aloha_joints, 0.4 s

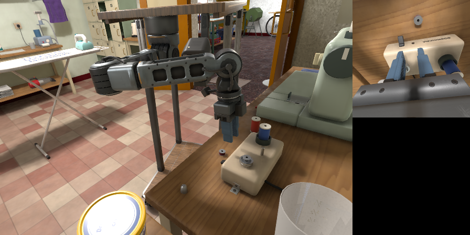R joints 5 92 -83 112 91 -90 34, 652 378 1002, 3 11 -99, -96 29 1, 29. Torso joints 287. Camera 1191 446 1370, -79 -37 -49, -38 92 -7
[0.092, 1.613, -1.450, 1.948, 1.595, -1.569, 0.585, 0.30, 0.287]

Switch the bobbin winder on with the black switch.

[0.115, 1.538, -1.565, 1.908, 1.544, -1.582, 0.543, 0.30, 0.292]
